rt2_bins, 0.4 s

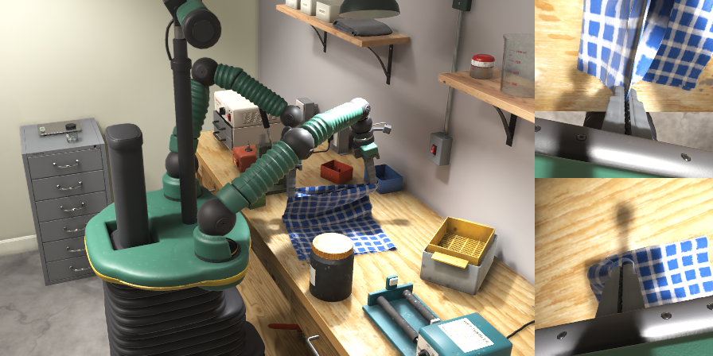R 663 -17 1073, 25 -4 -97, -16 -99 0, 2. L 385 31 1047, -2 -10 -100, -16 -98 10, 3. Base. Camera -356 -1655 1964, 33 84 -42, 93 -36 0

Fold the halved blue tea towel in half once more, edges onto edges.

0 123 92 97 133 153 128 253 122 91 96 146 125 128 249 128 128 128
